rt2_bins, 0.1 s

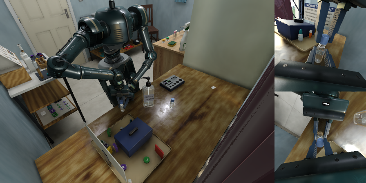R 305 -264 90, 0 -1 -100, 70 71 -1, 23. L 304 -263 42, 42 -90 -14, -91 -42 0, 26. Base. Camera 854 -678 744, -53 55 -65, 75 66 -5

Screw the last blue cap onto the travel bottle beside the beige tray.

0 129 128 128 128 128 128 214 128 128 128 128 128 128 207 128 128 128
